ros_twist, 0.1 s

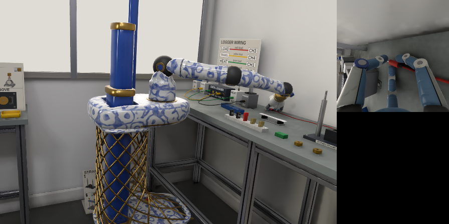R 750 -96 867, 46 68 -57, -33 -47 -82, 22, tips 0 -21 146, 17 6 146, -17 7 146. Base. Camera -555 -1274 1190, 45 86 -23, 89 -44 7

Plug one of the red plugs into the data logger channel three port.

twist: {linear: {x: 0.000, y: 0.000, z: 0.000}, angular: {x: 0.00, y: 0.00, z: 0.00}}
gripper: {position: 0.008}
thumb: {thumb_x: 0.000, thumb_y: 0.000, thumb_z: 0.000}
index: {index_x: 0.012, index_y: 0.014, index_z: 0.012}
middle: {middle_x: -0.013, middle_y: 0.008, middle_z: 0.007}
cmd_vel: {linear: {x: 0.000, y: 0.000}, angular: {z: 0.00}}
